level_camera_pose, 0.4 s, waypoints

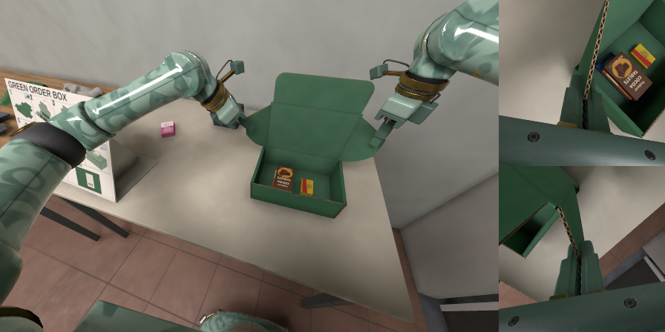R 317 266 323, -1 100 2, 79 0 62, 2. L 2 284 411, 61 76 23, 34 1 -94, 2. Base. Head 12 48. Camera 465, 0 74 67, 100 0 0
R579566331499600502579500562002 L501571353561576523534501406002 B500500500 E500500

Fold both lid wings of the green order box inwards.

R575567328500600504594499534000 L503571348553573543561502421000 E499500
